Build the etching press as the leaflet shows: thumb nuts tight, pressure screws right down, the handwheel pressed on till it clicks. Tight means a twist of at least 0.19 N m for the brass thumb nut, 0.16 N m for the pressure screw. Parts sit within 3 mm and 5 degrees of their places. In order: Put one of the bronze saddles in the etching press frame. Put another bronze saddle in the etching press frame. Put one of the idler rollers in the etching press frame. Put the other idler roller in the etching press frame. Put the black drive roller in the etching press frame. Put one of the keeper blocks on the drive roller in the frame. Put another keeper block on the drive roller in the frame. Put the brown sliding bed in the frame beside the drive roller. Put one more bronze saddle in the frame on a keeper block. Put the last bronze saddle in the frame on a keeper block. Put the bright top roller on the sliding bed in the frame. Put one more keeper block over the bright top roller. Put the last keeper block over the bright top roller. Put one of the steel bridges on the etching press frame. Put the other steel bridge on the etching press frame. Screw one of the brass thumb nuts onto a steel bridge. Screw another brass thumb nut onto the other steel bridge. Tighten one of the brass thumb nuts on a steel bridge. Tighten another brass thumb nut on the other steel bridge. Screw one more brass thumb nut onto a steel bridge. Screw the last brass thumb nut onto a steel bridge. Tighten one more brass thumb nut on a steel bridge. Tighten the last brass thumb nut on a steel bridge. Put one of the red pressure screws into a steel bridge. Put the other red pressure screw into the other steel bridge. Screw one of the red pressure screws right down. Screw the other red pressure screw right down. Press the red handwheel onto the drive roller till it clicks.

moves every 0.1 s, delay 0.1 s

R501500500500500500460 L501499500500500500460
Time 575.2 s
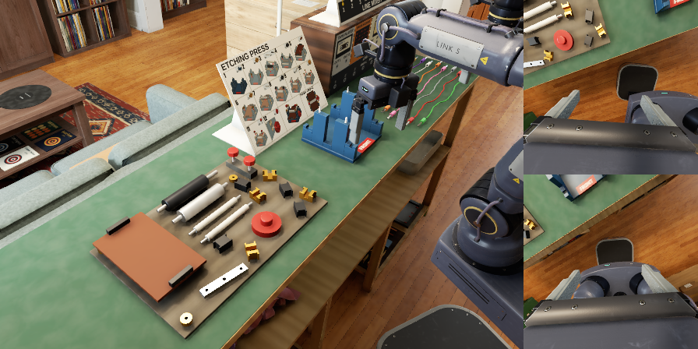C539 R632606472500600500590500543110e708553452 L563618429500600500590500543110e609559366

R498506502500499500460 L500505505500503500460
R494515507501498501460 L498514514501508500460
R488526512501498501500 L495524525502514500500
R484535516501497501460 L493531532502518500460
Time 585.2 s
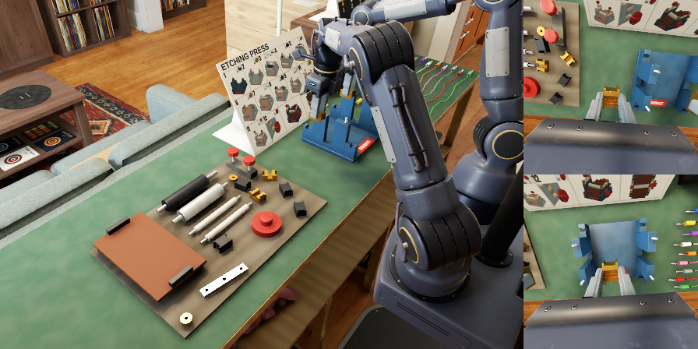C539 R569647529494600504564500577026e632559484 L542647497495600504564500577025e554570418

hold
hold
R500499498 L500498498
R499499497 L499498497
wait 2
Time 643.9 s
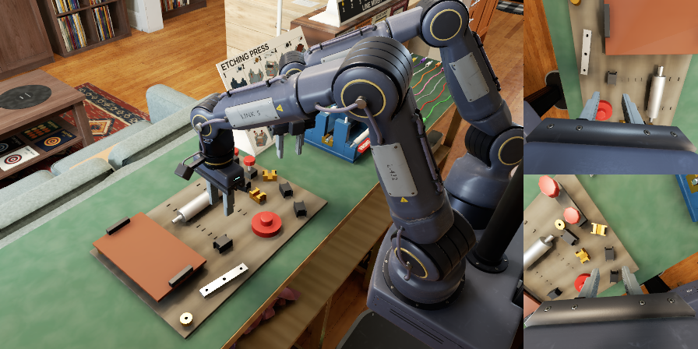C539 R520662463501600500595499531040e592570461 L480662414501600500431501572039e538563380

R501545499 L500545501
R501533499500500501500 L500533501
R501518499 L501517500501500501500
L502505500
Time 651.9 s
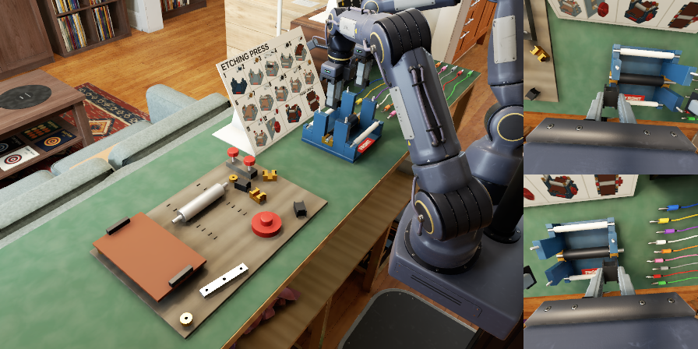C539 R583647546500600500564500577025e646562506 L556647514500600500564500577025e568571438

hold
hold
R501508501 L501508500
R502517503501499500500 L503517502500499500500
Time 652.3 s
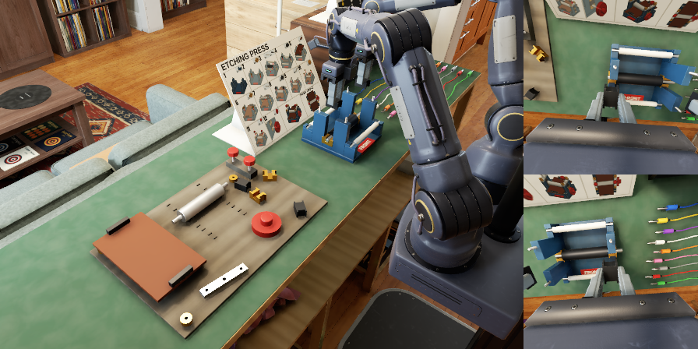C539 R584647547500600500564500576025e645562507 L556647514500600500564500577025e568571439

R502521503 L502521502
R501519500 L501519500
R500511499 L500512499
hold
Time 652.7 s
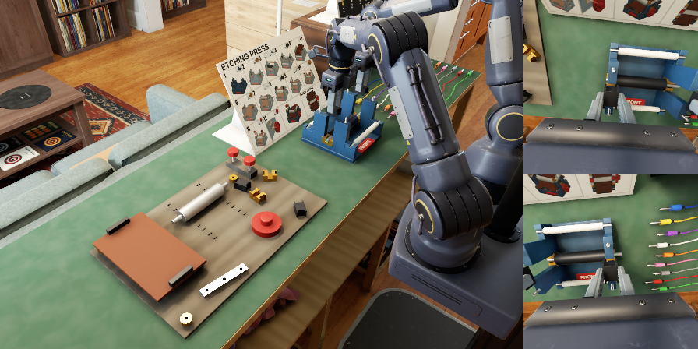C539 R584656548500600500564500577025e643563509 L557656515500600500564500577025e567573441

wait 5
L501499499
hold
L501499499
hold
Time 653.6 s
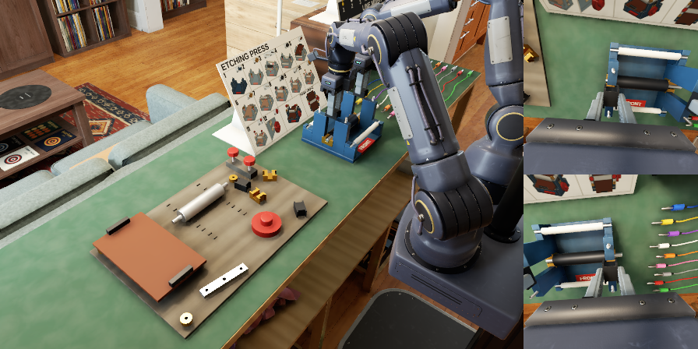C539 R584656548500600500564500577025e643563509 L557656515500600500564500577025e567573441

hold
R501501498 L500500499
R501503498 L500502499
R500507499 L500507499
R500512499 L500513499
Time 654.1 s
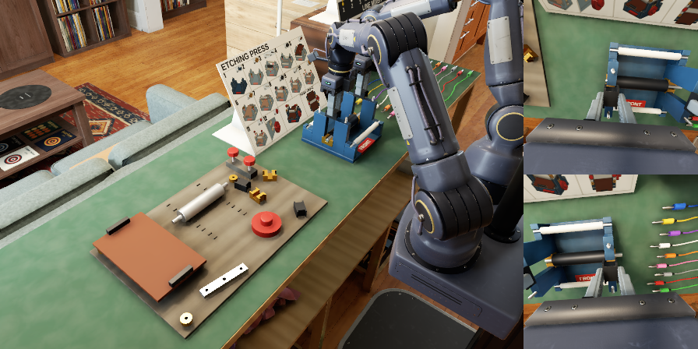C539 R584658548500600500564500577025e643564509 L557657516500600500564500577025e567573442

R500519499 L500519499
R501523499 L501523498
R501525499 L501525498
R500524499 L501525499
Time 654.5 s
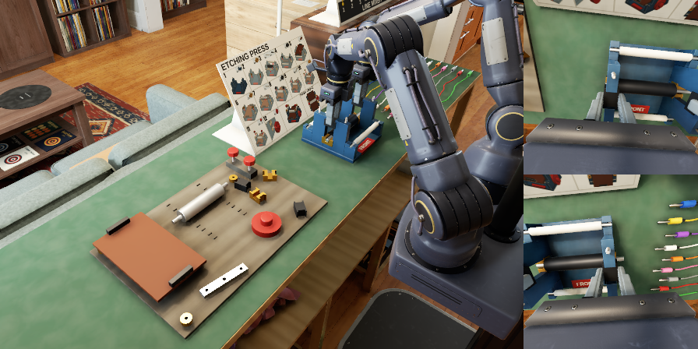C539 R584667548500600500564500577025e639566511 L557667516500600500564500577025e566576444

R500522498 L501522499
R501517499 L500517499
R501509499 L500510499
hold
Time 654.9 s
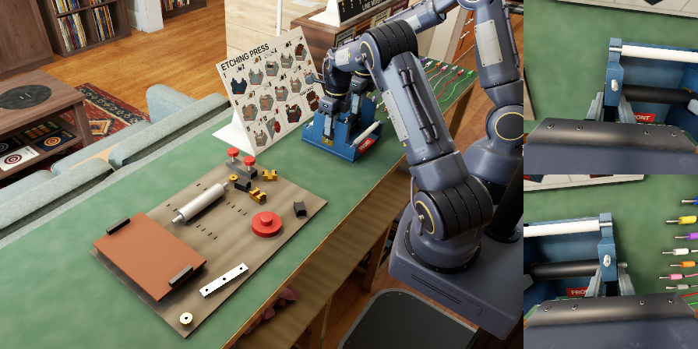C539 R584675548500600500564500577025e636568513 L557675516500600500564500577025e566579447

R500499498
hold
R500499498500500500514 L501499499500500500515
R500499499500500500507 L501499499500500500507
hold
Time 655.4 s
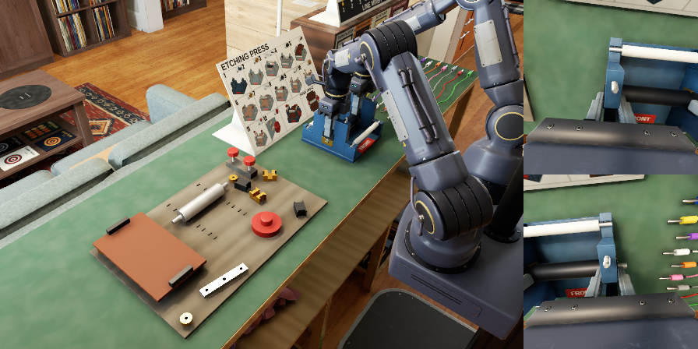C539 R584675548500600500564500577025e636568513 L557675516500600500564500577029e566579447

hold
L500499498
hold
R501497498 L500497499
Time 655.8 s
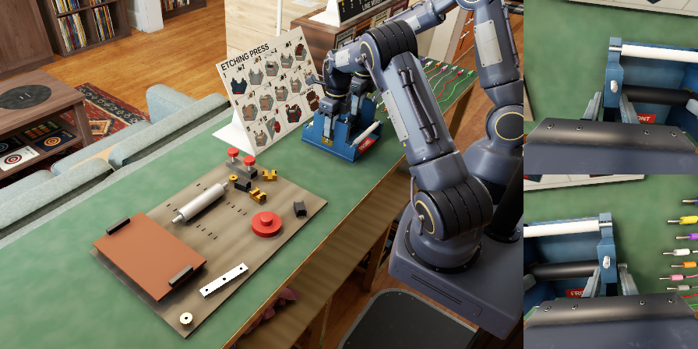C539 R584675548500600500564500577032e636568513 L557675515500600500564500577032e566579447

R501487498 L500487499
R500474499 L500473499
R500459499 L500458498
R500452499 L499452496500501500494
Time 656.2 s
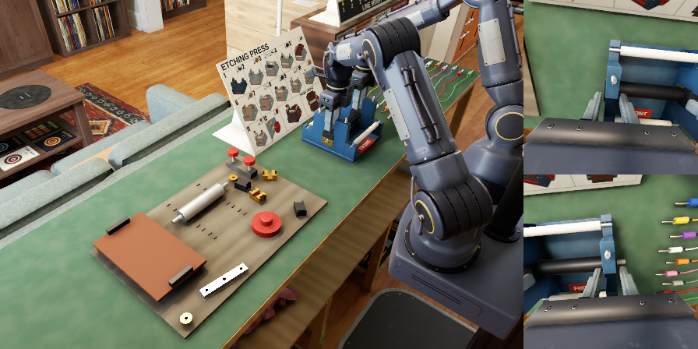C539 R584665548500600500564500577032e640565511 L557664515500600500563500577032e567575443

R500456499 L491456486500505500500
R500465499 L481466473500509500500
R500482498 L472483462500513500504
L468494456500515500500
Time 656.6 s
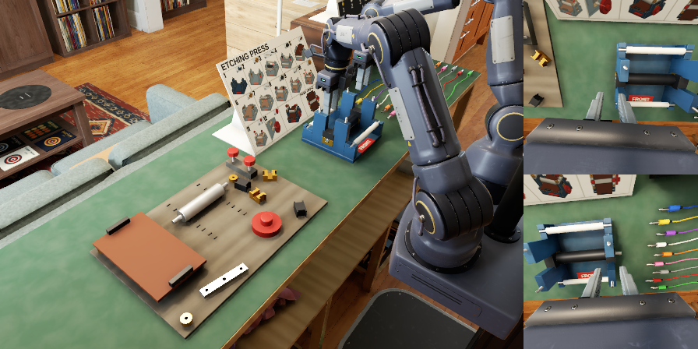C539 R584650548500600500564500577032e645562507 L550650506500600501573500569026e564568431

R500499499 L467499454499515500500
L467500454499515500500
L467500454500516500500
L466499453500516500500
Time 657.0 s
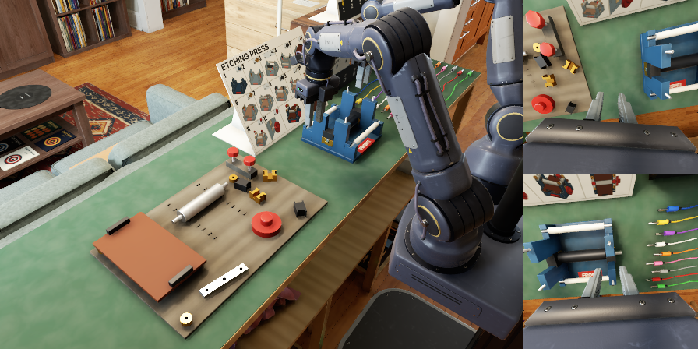C539 R584650548500600500564500577032e645562507 L535650486500600500587500550026e558564416

L467499454500516500500
L467499454499516500500
L467499454499516500500
L467500455500516500500
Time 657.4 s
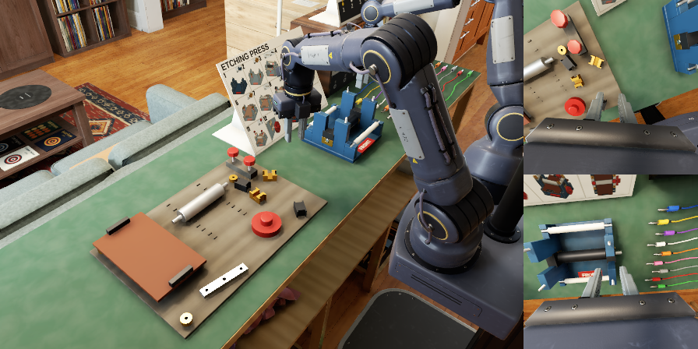C539 R584650548500600500564500577032e645562507 L521650467500600500596500528026e556563402

L467500454500516500500
L467499453500516500500
L467499453500516501500
L467499454499516501500
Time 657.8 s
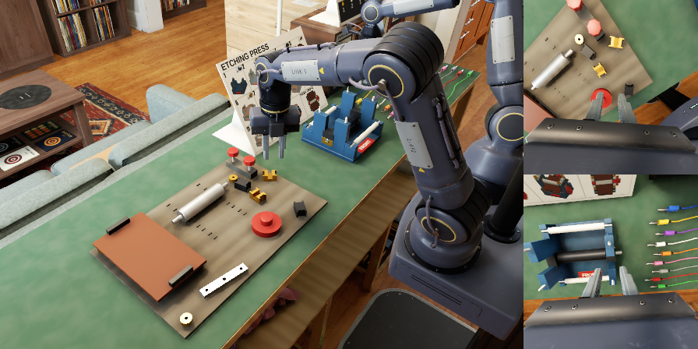C539 R584650548500600500564500577032e645562507 L506650447500600501600500505026e555563392

L467499455499516500500
L466499454500516500500
L467500454500516500500
L467499454500516501500
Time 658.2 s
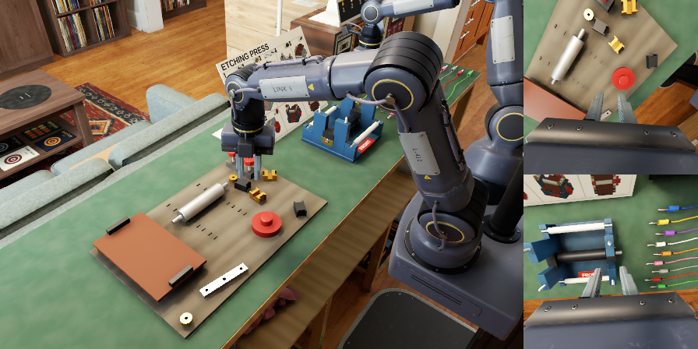C539 R584650548500600500564500577032e645562507 L492650427501600500598499481026e553564386

L467499455500516501500
L468500455500516500500
L467500455500516500500
L467499454499516501500
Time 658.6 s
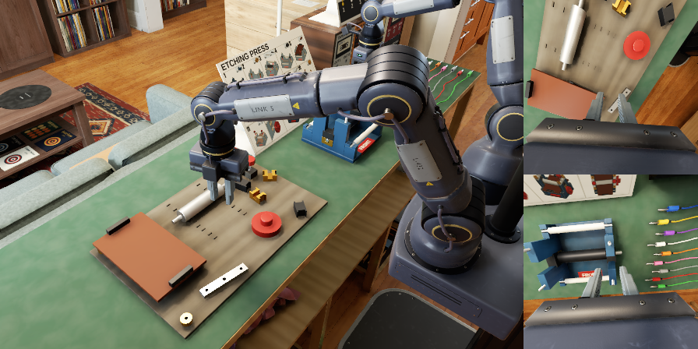C539 R584650548500600500564500577032e645562507 L477650408501600501591500459026e547568382

L467499454499516501500
L468499455500516500500
L474500463500513500500
L480500471500510501500
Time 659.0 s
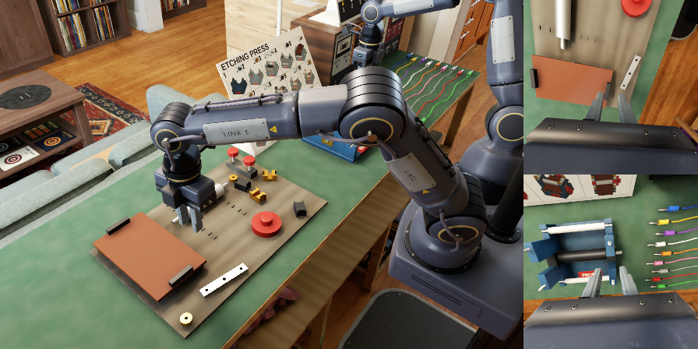C539 R584650548500600500564500577032e645562507 L464650390501600500580499440026e539575379

L490499485500506501500
hold
L501498500
hold
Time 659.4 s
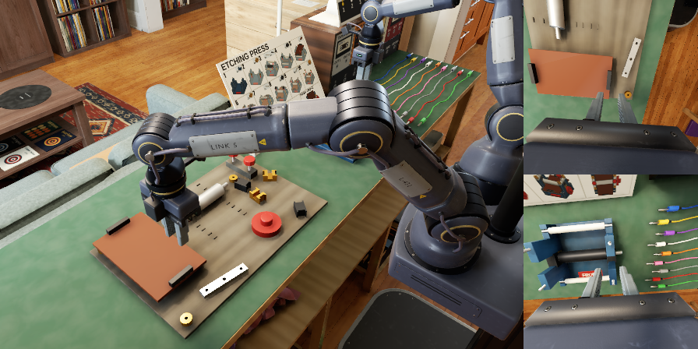C539 R584650548500600500564500577032e645562507 L461650386500600500576500436026e538577378

hold
hold
R502500501 L502499501
R503500502 L502499502
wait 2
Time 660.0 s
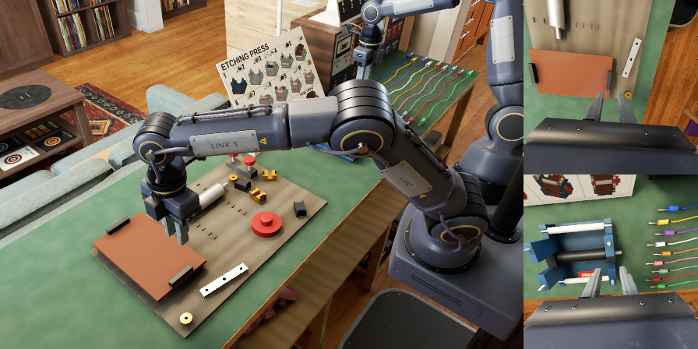C539 R584650548500600500564500577032e645562508 L461650386500600500577500436026e538577378

hold
L501511500
L499524499
L498536499
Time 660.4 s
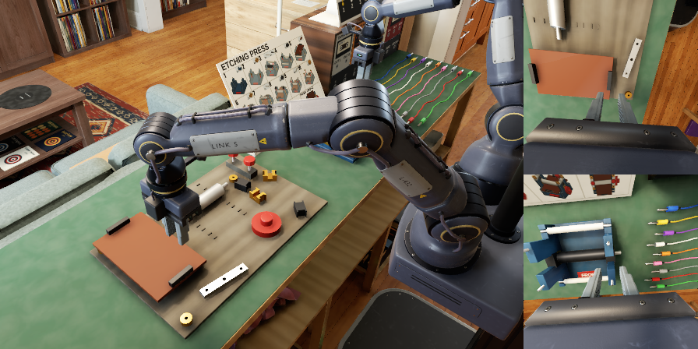C539 R584650548500600500564500577032e645562508 L461654386500600500577500436026e536578378

L498541499
L498536500
L499527500
L500514500
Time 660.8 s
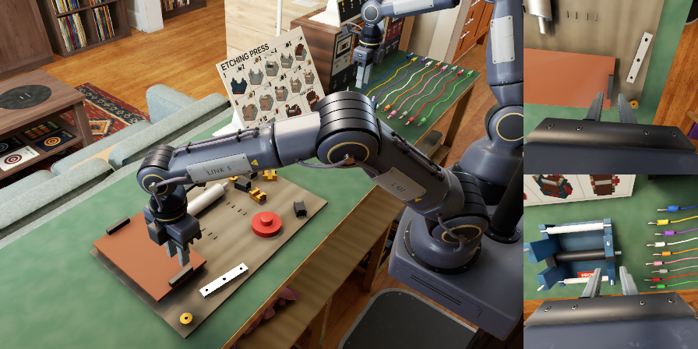C539 R584650548500600500564500577032e645562508 L459670386501600500577500436026e532584378

L501503499
hold
hold
L501507500500501500496
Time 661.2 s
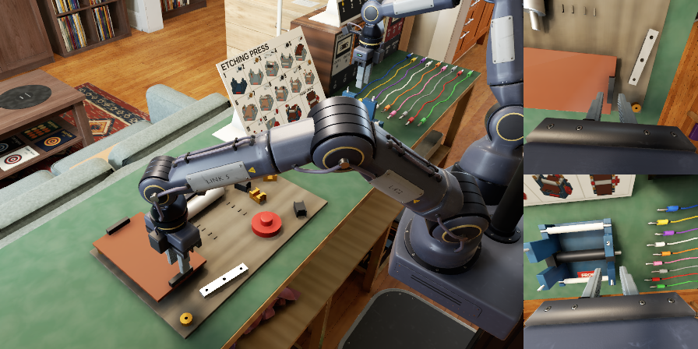C539 R584650548500600500564500577032e645562508 L459672386500600500577500436026e532584378

L502515500
L502517500500500500500
L501514500500499501506
L501512500
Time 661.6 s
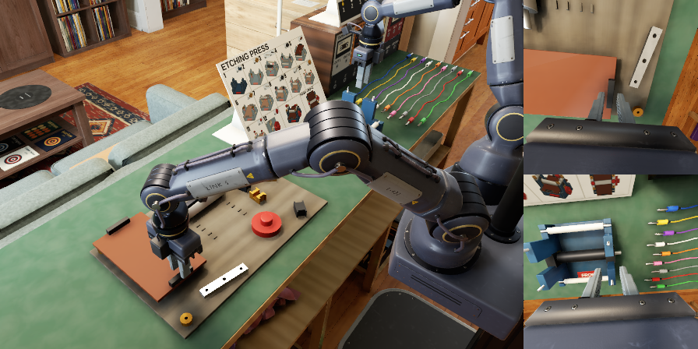C539 R584650548500600500564500577032e645562508 L459678386500600500576500435022e530586378

L502512500500500500500
L501507500
L501502500
hold
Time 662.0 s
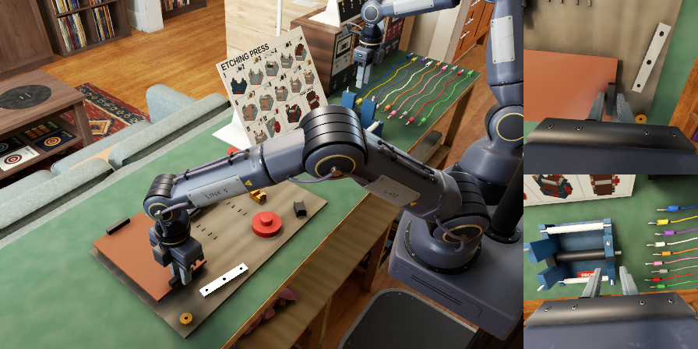C539 R584650548500600500564500577032e645562508 L459682386500600500577500436022e529588378

L502499500500500500478
hold
hold
hold
hold
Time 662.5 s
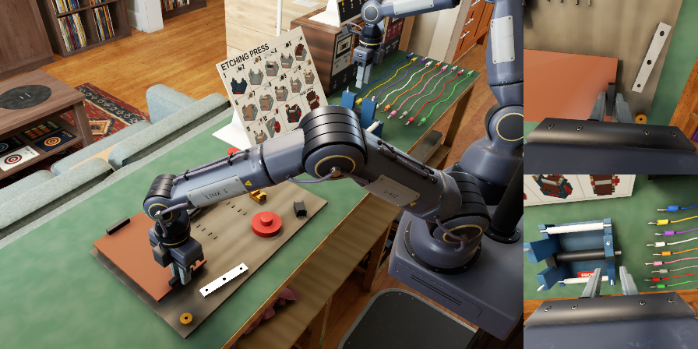C539 R584650548500600500564500577032e645562508 L459682386500600500577500436012e529588378

hold
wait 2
L501486500
L501472500
L500458501
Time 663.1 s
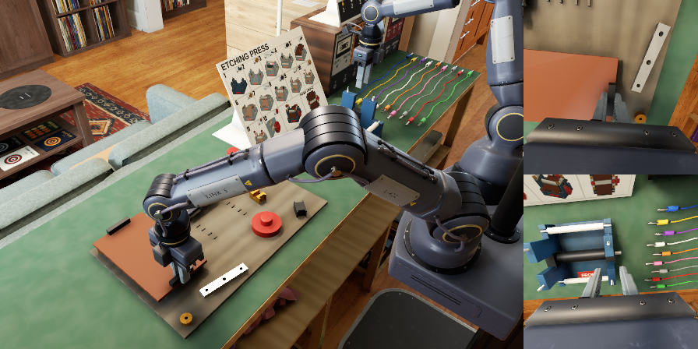C539 R584650548500600500564500577032e645562508 L460679385502600499576498436011e530586378

L501450501
L500444501
L503445503
L515456514
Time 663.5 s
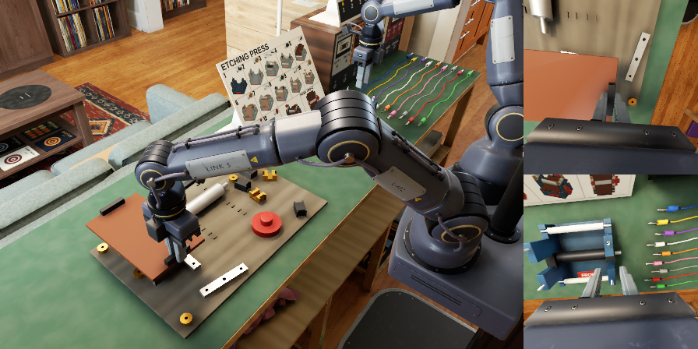C539 R584650548500600500564500577032e645562508 L460659386501600499576499436011e535579378

L528469525
L538484534
L541493537
L542498538
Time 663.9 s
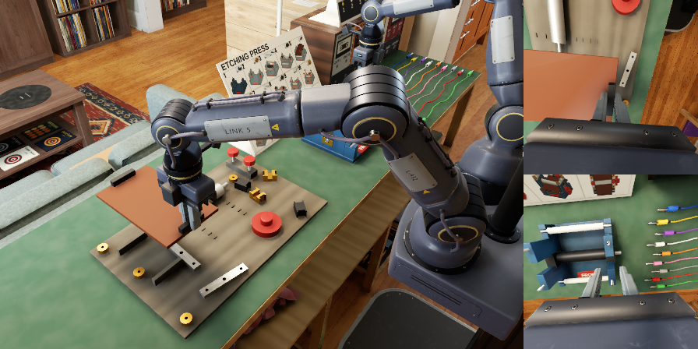C539 R584650548500600500564500577032e645562508 L472648397501600499577499436011e547569379

L543498539
L543497539
L542497538
L542498538
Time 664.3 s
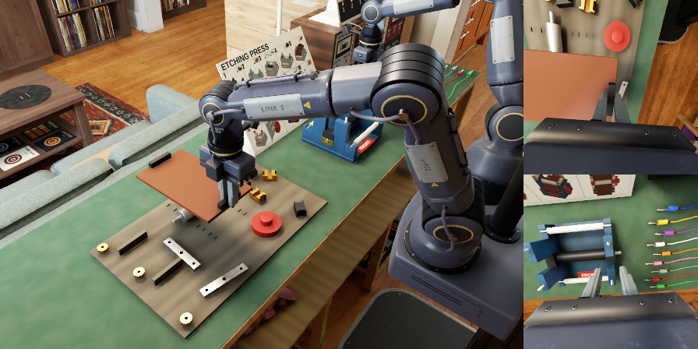C539 R584650548500600500564500577032e645562508 L490648414501600499577499436011e556563380

L542498539
L542498539
L542498539502500501500
L542498538
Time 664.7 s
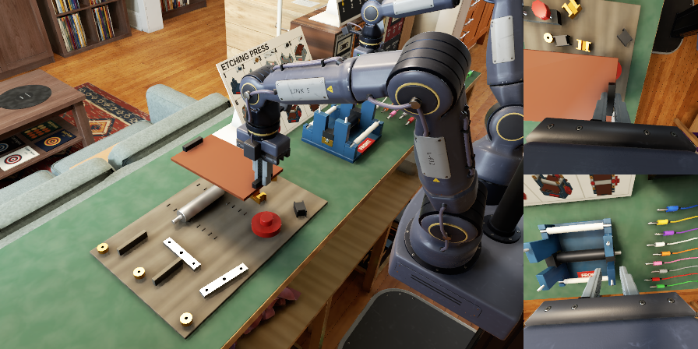C539 R584650548500600500564500577032e645562508 L507648430501600499577499436011e561560381

L543498539
L543498538
L541498537
L542498539502501501500
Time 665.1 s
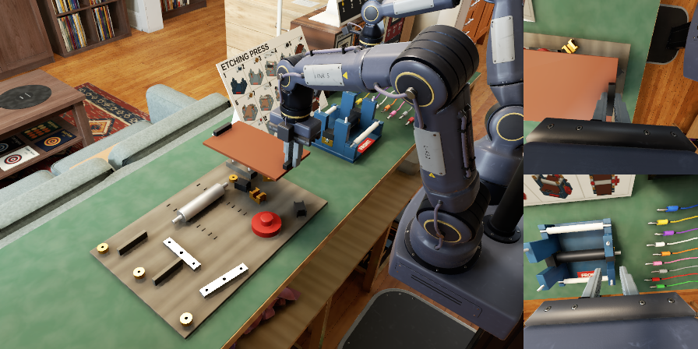C539 R584650549500600500564500577032e645562508 L525648447501600499577499436011e561560385

L542498539
L543498538
L543498538
L542498538
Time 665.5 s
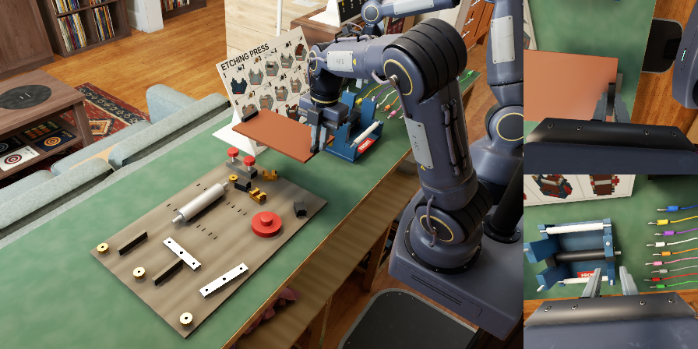C539 R584650549500600500564500577032e645562508 L543648463500600500577500436011e560560394

L541498538
L542498539
L542499538
L542499537
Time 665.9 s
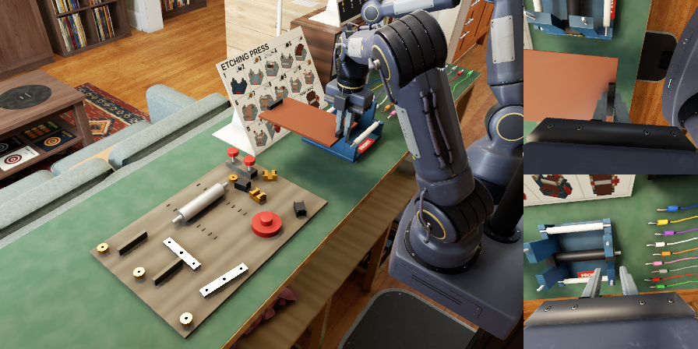C539 R584650549500600500564500577032e645562508 L561648480501600500577499436011e560562409

L540498536
L534498531
L526498523502500502500
L515498512
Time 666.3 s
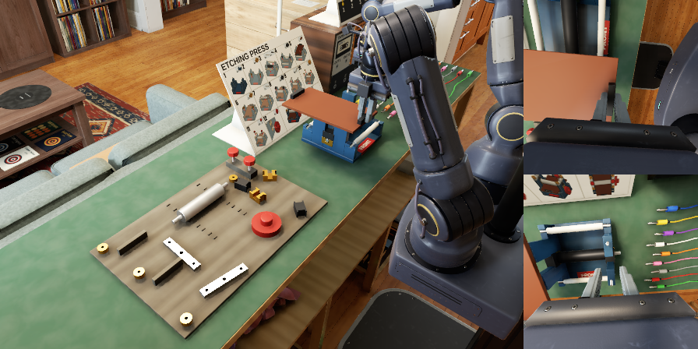C539 R584650549500600500564500577032e645562508 L577648495500600500576500436011e563564423

L505498503
hold
hold
hold
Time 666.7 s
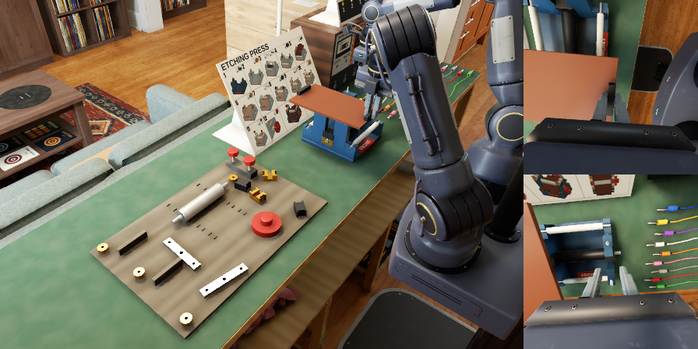C539 R584650549500600500564500577032e645562508 L579648497500600501577501436011e564564424

hold
R500499498 L499498498
R500499497 L498498498502500502500
hold
hold
